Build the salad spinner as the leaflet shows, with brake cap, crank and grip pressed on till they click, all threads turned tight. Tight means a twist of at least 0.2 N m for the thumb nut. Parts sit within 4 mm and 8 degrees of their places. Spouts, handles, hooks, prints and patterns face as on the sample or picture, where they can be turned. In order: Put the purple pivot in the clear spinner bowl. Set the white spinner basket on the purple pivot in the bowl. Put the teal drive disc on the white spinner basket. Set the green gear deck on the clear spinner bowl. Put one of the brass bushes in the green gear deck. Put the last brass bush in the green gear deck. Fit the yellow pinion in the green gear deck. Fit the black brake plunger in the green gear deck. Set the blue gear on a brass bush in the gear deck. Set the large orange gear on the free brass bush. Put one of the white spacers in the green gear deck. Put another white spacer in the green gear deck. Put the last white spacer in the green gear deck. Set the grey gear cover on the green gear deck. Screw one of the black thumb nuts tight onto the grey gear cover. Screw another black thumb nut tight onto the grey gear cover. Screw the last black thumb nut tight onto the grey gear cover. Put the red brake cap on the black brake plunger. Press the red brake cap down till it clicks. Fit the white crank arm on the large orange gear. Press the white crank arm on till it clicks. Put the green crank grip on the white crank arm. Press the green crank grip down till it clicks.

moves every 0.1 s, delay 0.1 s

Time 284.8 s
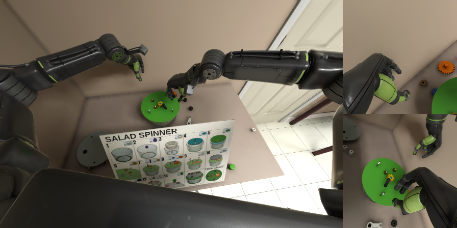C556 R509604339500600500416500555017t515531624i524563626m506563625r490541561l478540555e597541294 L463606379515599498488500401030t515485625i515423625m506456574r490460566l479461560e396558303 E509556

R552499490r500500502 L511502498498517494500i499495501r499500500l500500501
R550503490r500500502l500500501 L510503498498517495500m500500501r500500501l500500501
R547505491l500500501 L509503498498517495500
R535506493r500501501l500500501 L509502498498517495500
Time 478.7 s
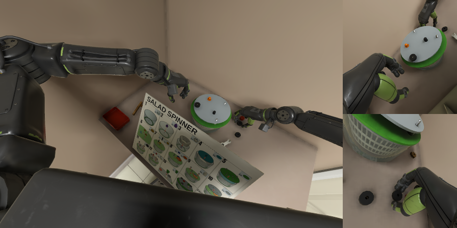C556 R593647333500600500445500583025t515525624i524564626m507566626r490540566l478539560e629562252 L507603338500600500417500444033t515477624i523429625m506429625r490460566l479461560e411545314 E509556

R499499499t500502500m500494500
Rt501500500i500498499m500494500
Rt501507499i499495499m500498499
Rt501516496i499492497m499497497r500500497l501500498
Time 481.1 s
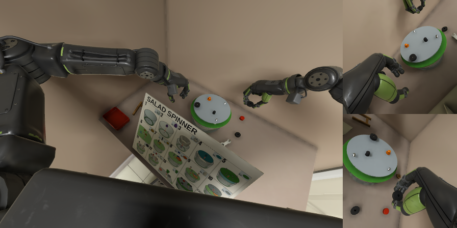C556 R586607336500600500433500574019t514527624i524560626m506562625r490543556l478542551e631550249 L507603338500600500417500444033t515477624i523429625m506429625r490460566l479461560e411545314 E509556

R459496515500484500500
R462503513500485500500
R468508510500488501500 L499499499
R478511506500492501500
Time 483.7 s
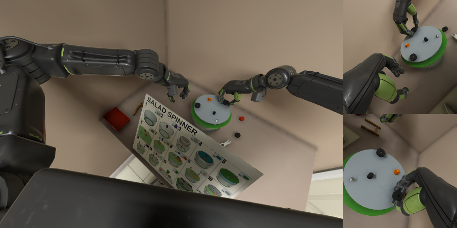C556 R565616344500600500430500572018t514527624i524560626m506562625r490543556l478542551e623552267 L507604337500600500417500444033t515477624i523429625m506429625r490460566l479461560e411545314 E509556

R499499499500533500500
R498499499500535500500i499492498
R498499499500537500500
R499499499500541500500t503517495i499491497m500492497
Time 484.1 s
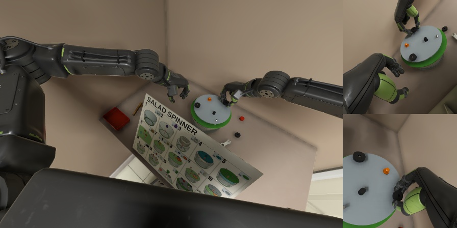C556 R565615344500600500474500596018t513528624i524560626m506562625r490543556l478542551e624550266 L507604338500600500417500444033t515477624i523429625m506429625r490460566l479461560e411545314 E509556

R499499500500544500500t503519495i498490497m500491497
R499499500500546500500t504521493i498489496m500490496e481505528
R499499500500547500500
R499499499500547500500
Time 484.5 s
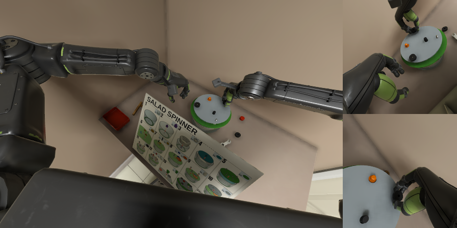C556 R565614344500600501537500593018t512528624i524559626m507562625r490543556l478542551e618551274 L507603338500600500417500444033t515477624i523429625m506429625r490460566l479461560e411544314 E509556

R499499499499547500500t506521494e468506533
R499499499499543500500
R499499499499537500500
R499499498499524500500
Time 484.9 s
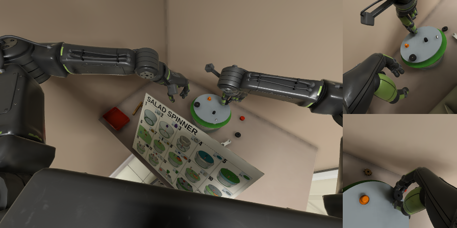C556 R566615344500600501586500552018t513528624i525559626m507562625r490543556l478542551e607554286 L507603338500600500417500444033t515477624i523429625m506429625r490460566l479461560e411544314 E509556

R499499497499510500500
hold
hold
hold
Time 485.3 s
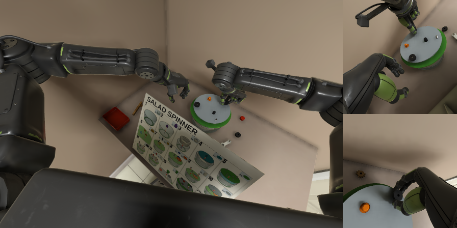C556 R566615343500600501592500538018t514528624i525559626m507562625r490543556l478542551e603556289 L507603337500600500417500444033t515477624i523429625m506429625r490460566l479461560e411544314 E509556

hold
Rt504516496i498492497m499492497
Rt501505499i499497499m500497499
Rt500499500i500501500m500501500
Rt500497500i500503500m500503500
Rt500495500i500504500m500505500
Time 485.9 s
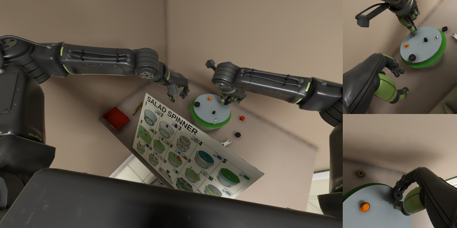C556 R565615343500600501592500538020t514527624i525561626m507563626r490543556l478542551e603556289 L507603337500600500417500444033t515477624i523429625m506429625r490460566l479461560e411544314 E509556

Rt501494500i500510500m500507500r500498504l501498503
Rt501498500i499508500m500505500r500499503l500499503
Rt501501500i499504500m499502500r500498506l500499504
R500499499500498499500r500500504l500499502
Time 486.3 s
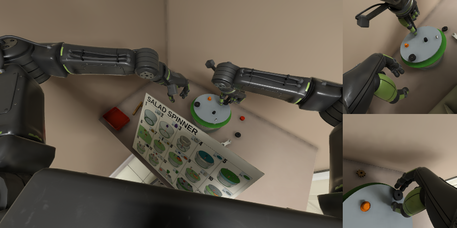C556 R565615343500600500592500538033t514522624i525570626m507570626r490542559l478541553e603556289 L507603337500600500417500444033t515477624i523429625m506429625r490460566l479461560e411544314 E509556

R500499500500487499500m500499500r500500504l500500502
R500499500500473500500r500500502l501498503e518492486
R500498499500462501500r500500502
R500498498501456500500r500500502l501499503
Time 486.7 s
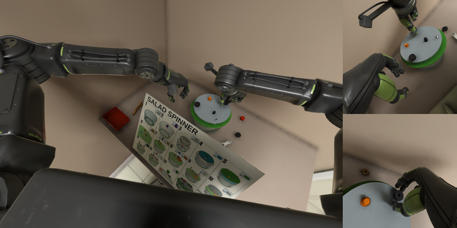C556 R565615344500600500583500556032t515524624i524570626m507570626r490541563l478540557e607555287 L507603337500600500417500444033t515477624i523429625m506429625r490460566l479461560e411544314 E509556

R500499498501453500500r500500502e529494469
R500499499500452500500r500499501
R500498499500452500500
R500498499500453500500e518494474
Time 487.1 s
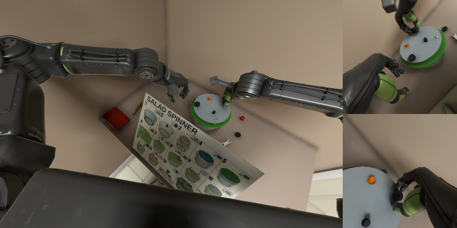C556 R565615344500600500529500596031t515524624i524570626m507570626r490541566l479539559e618552275 L507603337500600500417500444033t515477624i523429625m506429625r490460566l479461560e411544314 E509556

R500499499501458501500e512490483
R499499499501462501500
R499499499500465500500
R500498500500467500500
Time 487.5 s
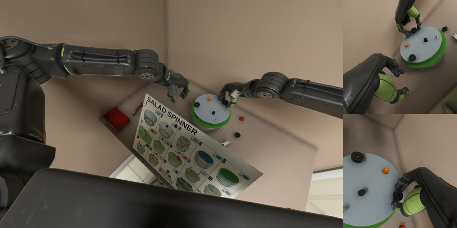C556 R565616343500600500466500594031t515524624i524570626m507570626r490540566l479539559e624549266 L507603338500600500417500444033t515477624i523429625m506429625r490460566l479461560e411545314 E509556

R500498500501468500500
R499498500501467500500e497515505
R499499499500463500500e493528510
R499500498499460500500
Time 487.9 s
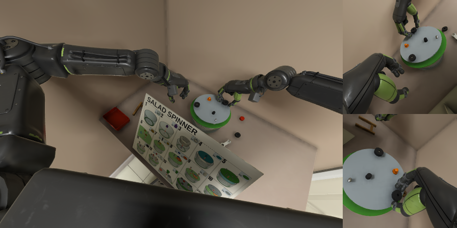C556 R565615344500600501426500568031t515524624i524570626m507570626r490540566l479539559e623551267 L507603338500600500417500444033t515477624i523429625m506429625r490460566l479461560e411544314 E509556

R499499499500457500500
R498499499501454500500
R498499499501457500500
R499499498500465500500
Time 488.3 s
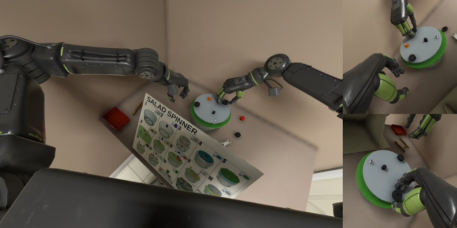C556 R565615344500600501401500511031t515524624i524570626m507570626r490540566l479539559e616559276 L507603338500600500417500444033t515477624i523429625m506429625r490460566l479461560e411544314 E509556

R499499498500479499500
R499498499500492499500
hold
R500499499500500500500
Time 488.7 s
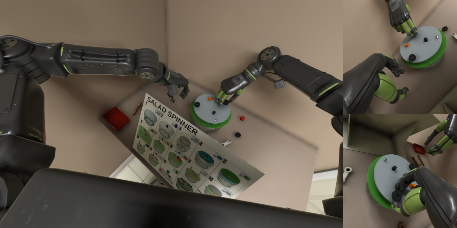C556 R565615343500600500403500477031t515524624i524570626m507570626r490540566l479539559e610560282 L507603337500600500417500444033t515477624i523429625m506429625r490460566l479461560e411544314 E509556

hold
R500499499t500505500i500493500m500494500
hold
R500499498t500505500i500492499m500494499
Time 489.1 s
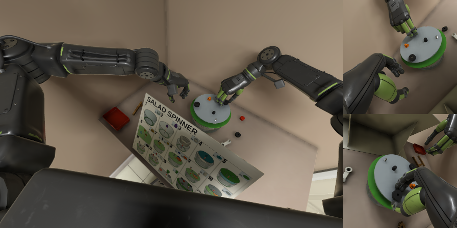C556 R565615343499600500403500477029t515525624i524569626m507568626r490540566l479539559e610560283 L507603337500600500417500444033t515477624i523429625m506429625r490460566l479461560e411544314 E509556

Rt500499500i500492499m500494500
Rt500501499i499497499m500499499
Rt501509498i499496499m499497499r500500499l500500499
Rt502519495i498494498m499495497r500500497l500500498
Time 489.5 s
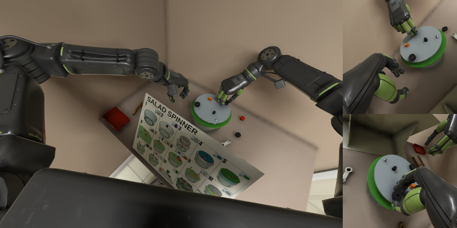C556 R565615343499600500403500477021t515525625i525561626m507562626r490540566l479539559e610560282 L507603337500600500417500444033t515477624i523429625m506429625r490460566l479461560e411544314 E509556

Rt503523494i498491497m499492497l501500497
R499498499500501500500t502521494i498490497r500500497
R499498499500512500500i498489496m500491496r500500497l501501497
R499499499500526499500r500500497
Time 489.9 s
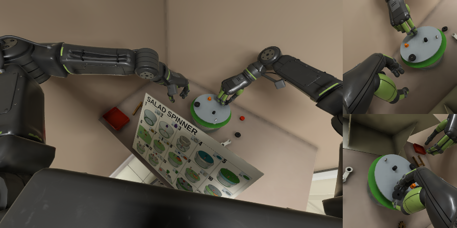C556 R565615343500600500403500477018t515529624i524562626m506562625r490540563l479539557e610560282 L507603337500600500417500444033t515477624i523429625m506429625r490460566l479461560e411544314 E509556

R500499499500538499500r500500497l500500498e522495475
R500498499500544500500r500501497l500500498
R500498499500544501500
R499498499501542500500
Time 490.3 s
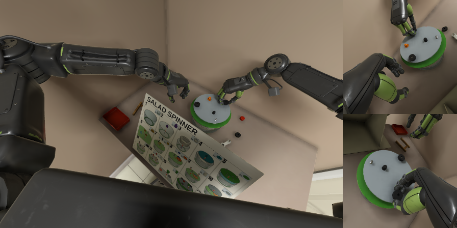C556 R565615343501600500404501527018t513529624i524562625m506562625r490540559l479539554e619559273 L507603337500600500417500444033t515477624i523429625m506429625r490460566l479461560e411544314 E509556

R499498499501539500500t504520494m500491497r500501498l500501499e510485486
R499498499500537501500
R499498499500536501500e502497496
R498498499500536500500r499501499l500501499
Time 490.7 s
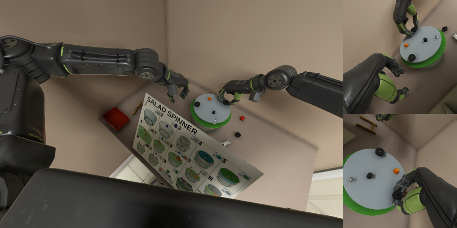C556 R565615343500600500435500576018t514529624i524562625m506562625r490542557l479540552e624553265 L507603338500600500417500444033t515477624i523429625m506429625r490460566l479461560e411544314 E509556

R499499499500537500500
R499499500500539500500
R499498500500543500500
R499498500500546500500
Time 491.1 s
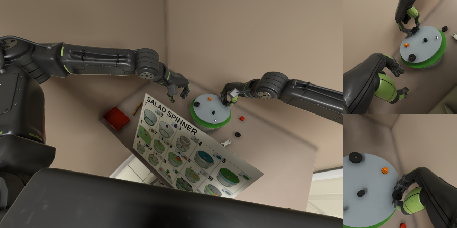C556 R565615343500600500484500599018t514529624i524562625m506562625r490542556l478541551e623555266 L507603338500600500417500444033t515477624i523429625m506429625r490460566l479461560e411545314 E509556

R499499500500548500500e478505531
R499499500500549500500
R500498500499549499500
R500499499499546499500
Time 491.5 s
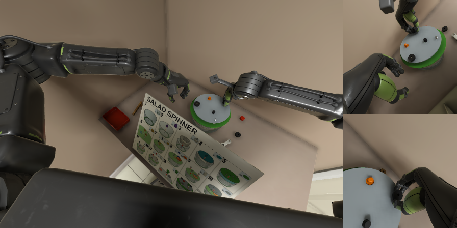C556 R565615344499600501551500586018t513529624i524562625m506562625r490542556l478541551e615558278 L507603338500600500417500444033t515477624i523429625m506429625r490460566l479461560e411544314 E509556

R499499499499541499500e471506526
R499499498499533500500e477499520
R499498498499518500500
Rt505520494r500501500
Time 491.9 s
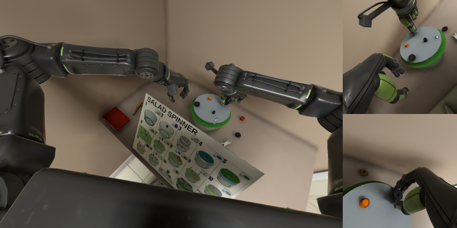C556 R566615343500600500591500542018t513529624i524562625m506562625r490542556l478541551e604560288 L507603337500600500417500444033t515477624i523429625m506429625r490460566l479461560e411544314 E509556

hold
R500499499500500500500
Rt503513496i499493498m500494497
Rt500503499i500498499m500499499
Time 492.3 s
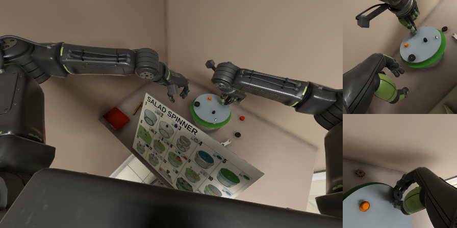C556 R566615343500600500592500538018t514529624i524562625m506562625r490543556l478541551e603560289 L507603337500600500417500444033t515477624i523429625m506429625r490460566l479461560e411544314 E509556

Rt500499500i500501500m500502500
Rt500497500i499503500m500503500
Rt500494500i499507500m500507500r500499501l500500501
Ri499507500m500507500r500498504l500500503
Rt501498500i500504500m500504500r500499504l500499503
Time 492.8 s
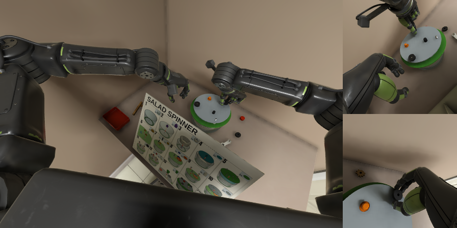C556 R566615343500600500593500538026t514525624i524566626m506567625r490543556l478541551e603560289 L507603337500600500417500444033t515477624i523429625m506429625r490460566l479461560e411544314 E509556

Rr500499503l501498505
R500499499500496500500m500499500r500500502l500499503
R500499499500484500500r500500502l500500503
R500499499500471500500r500500502
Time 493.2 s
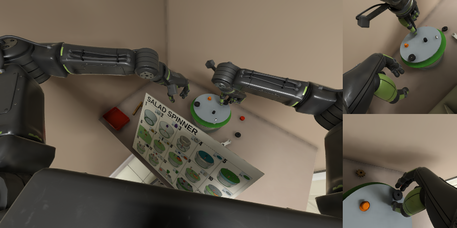C556 R566615343500600500592500540032t515523624i524570626m506570625r490541561l478540556e604560289 L507603337500600500417500444033t515477624i523429625m506429625r490460566l479461560e411544314 E509556

R500499498500460500500r500500502l501500502e527489477
R500498498501454500500r500500502
R500498499501452500500r500500502
R500499499500452500500l500499501
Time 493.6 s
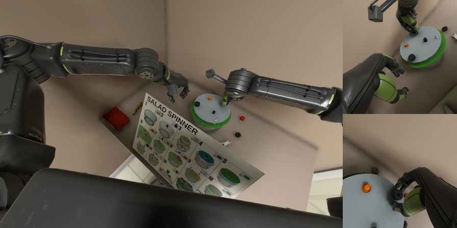C556 R566615343500600500558500582032t515523624i524570626m506570625r490541564l478540559e614556280 L507603337500600500417500444033t515477624i523429625m506429625r490460566l479461560e411544314 E509556

R500499499500453501500r500499501e521492471
R499499499500454501500r500499501
R499498499501458501500l501500500
R500499499501461501500r500500501e506491491
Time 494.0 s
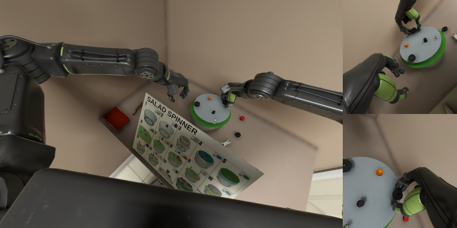C556 R565615343501600499491501600032t515523624i524570626m506570625r490540565l478539560e623554268 L507603338500600500417500444033t515477624i523429625m506429625r490460566l479461560e411544314 E509556

R501499500500464500500
R500498500500466500500
R499498500500466500500
R499499500501463500500e493519510
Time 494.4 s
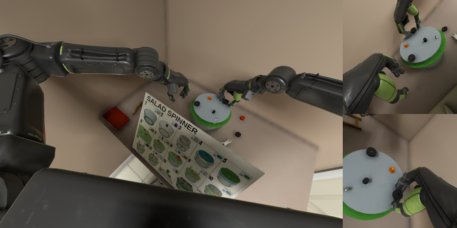C556 R566614343500600499441501581032t515523624i524570626m506570625r490540566l479539560e624551266 L507602338500600500417500444033t515477624i523429625m506429625r490460566l479461560e411544314 E509556

R499500499500460500500
R499500498500457500500
R498499498500454500500
R498499498500455501500
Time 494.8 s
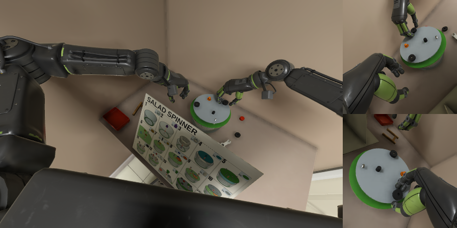C556 R565615344501600500406501535032t515523624i524570626m506570625r490540566l479539560e620558271 L507603338500600500417500444033t515477624i523429625m506429625r490460566l479461560e411545314 E509556

R499499499500460501500
R499499499500472500500
R499498498501487499500
R500498498
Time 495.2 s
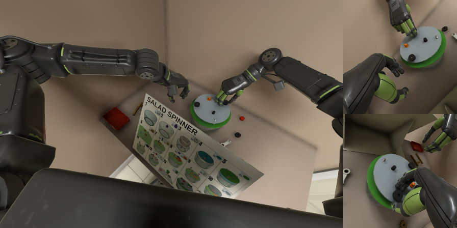C556 R565615343499600499402499479032t515523624i524570626m506570625r490540566l479539560e611561282 L507603337500600500417500444033t515477624i523429625m506429625r490460566l479461560e411545314 E509556

hold
hold
hold
hold
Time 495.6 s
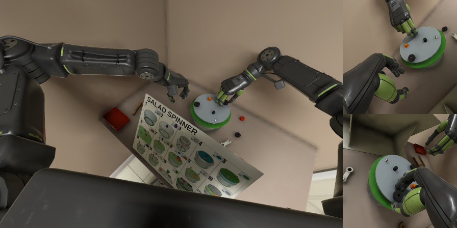C556 R565615343500600500403500476032t515523624i524570626m506570625r490540566l479539560e610561282 L507603337500600500417500444033t515477624i523429625m506429625r490460566l479461560e411545314 E509556

R500500500
hold
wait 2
R499498499t500505500i500494500m500495500
hold
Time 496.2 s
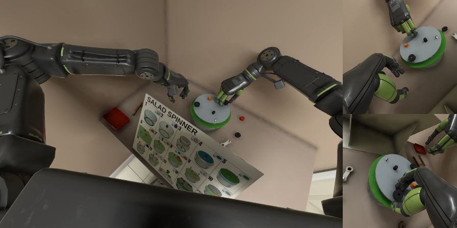C556 R565615343500600500403500477032t515523624i524570626m506570625r490540566l479539560e610561282 L507603337500600500417500444033t515477624i523429625m506429625r490460566l479461560e411545314 E509556

R499498499t500505500i500494500m500495500
R499498499t500504500i500494500m500495500
Rt500499500i500499500m500495500
Rt500503499i499497499m500498499
Rt501512497i499494498m500496498r500500498l500500498
